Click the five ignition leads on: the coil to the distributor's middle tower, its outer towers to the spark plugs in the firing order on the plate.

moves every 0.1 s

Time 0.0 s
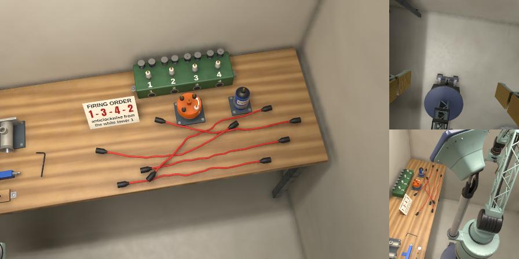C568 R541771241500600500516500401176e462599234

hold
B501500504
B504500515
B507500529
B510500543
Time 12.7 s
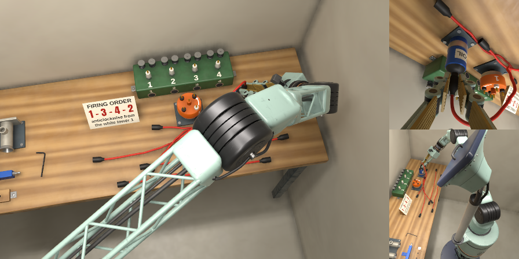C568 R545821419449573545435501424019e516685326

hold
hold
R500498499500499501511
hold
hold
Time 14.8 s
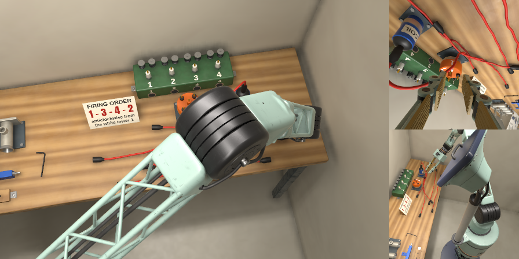C568 R519811389443573537448503415038e508656314

R437515479498487502500
R437516482498488501500
R436517484498488501500
R436518485499488501500
R436519486499488501500
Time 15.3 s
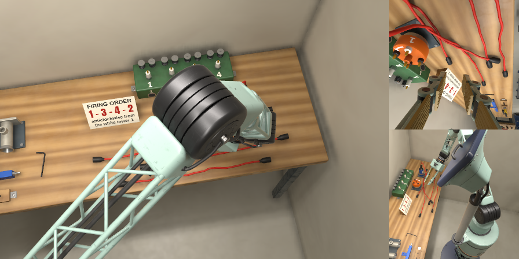C568 R485820379436573525466503406038e498653323

R436518487498489501500
R436519488498489501500
R436519488499489501500
R436519487499490500500
R435519488499489499500
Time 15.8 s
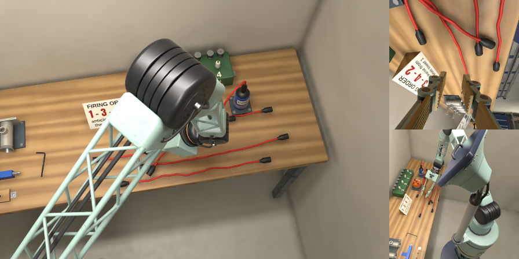C568 R451830372433573513484502401038e486654337

R436519489500489499500
R439519489500489499500
R445517490499490500500
R452514492498491500500
R463512493498493501500
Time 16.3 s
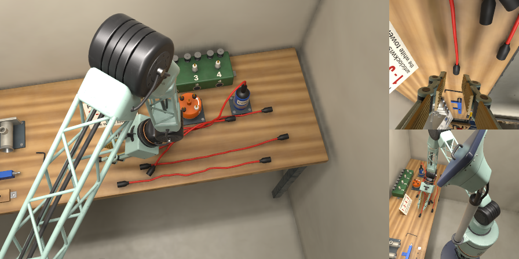C568 R419839367433574499502501400038e467659354

R472509495499495501500
R485505497500497501500
hold
hold
hold
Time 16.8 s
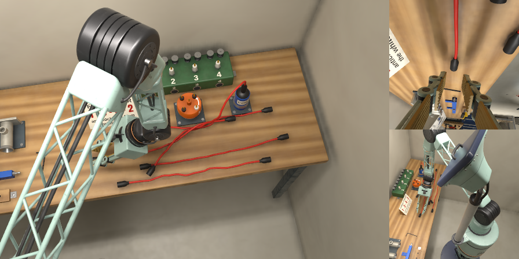C568 R412841366433574495508500400038e462662358

R498508502
R495517502500500499500
R494520501
R495517500
R496514500500500500500
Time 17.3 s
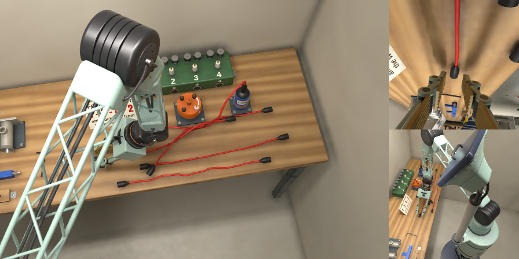C568 R410849366433574495508500400038e462668362

R496511500
R498506500
R500503500
hold
hold
R499500500500500500462
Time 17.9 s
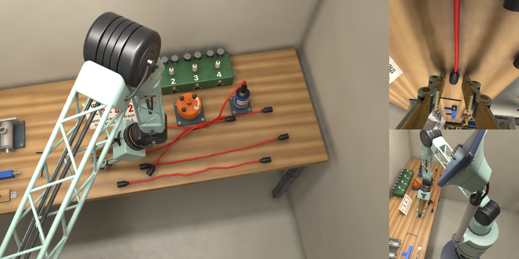C568 R409852366433574495508500400038e462672364

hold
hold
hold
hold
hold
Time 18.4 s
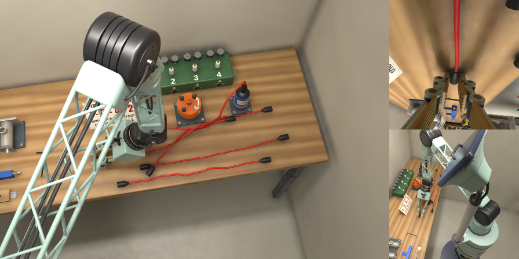C568 R409852366433574495508500400020e462672364

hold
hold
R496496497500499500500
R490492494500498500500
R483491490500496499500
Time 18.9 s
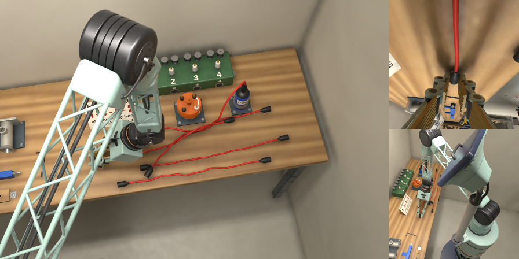C568 R406850364433574494510500400019e460670364

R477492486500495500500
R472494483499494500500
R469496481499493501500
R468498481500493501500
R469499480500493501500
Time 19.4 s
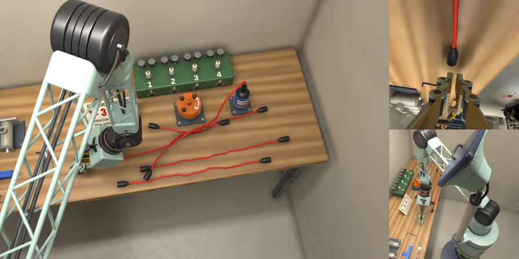C568 R390848355435575486521501402001e447667368

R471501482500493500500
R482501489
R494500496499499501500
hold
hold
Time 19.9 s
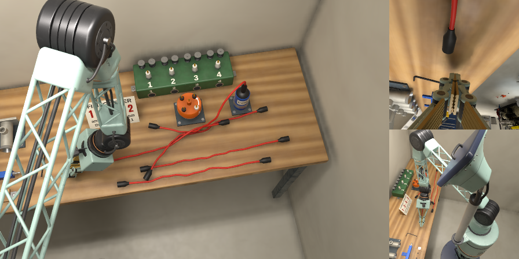C568 R383848351436574483526500403000e440667371

hold
R511498505500501500538
R521496510500502500500
R526495512500502500500
R525496513500503500500
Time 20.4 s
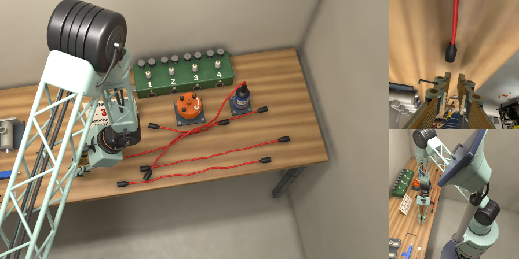C568 R392846355435574484524500403025e446666368

R524496512500503500500
R524495512500502500500
R524496513500502500500
R523496512500502499500
R514497507
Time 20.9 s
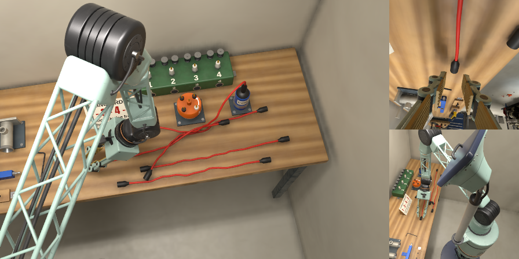C568 R405844361434574487519500402038e455664363

hold
hold
hold
R498507499
R495513499
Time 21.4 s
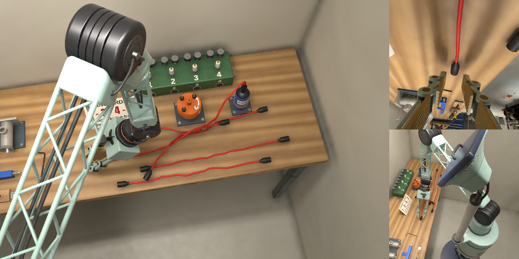C568 R404846361435575487520500402038e456664363

R494515499
R496513499
R497511499
R498508500
R499504499
